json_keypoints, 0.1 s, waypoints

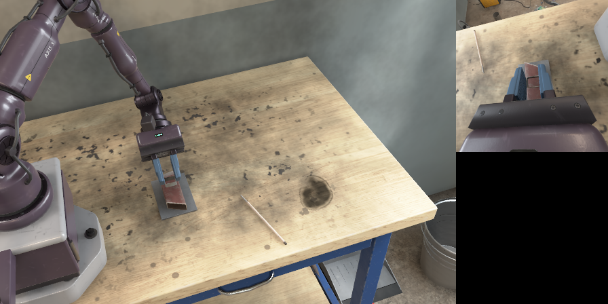R 279 78 66, -1 -84 -55, -100 1 0, 24. Camera 217 -669 805, 19 71 -68, 95 -31 -6
{"arm": {"points": [280.2, 178.5, 131.8, 301.0, 77.8, 66.1, 257.0, 78.4, 66.1]}}

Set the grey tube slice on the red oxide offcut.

{"arm": {"points": [279.5, 178.5, 117.8, 296.2, 78.1, 52.0, 262.0, 78.1, 52.1]}}
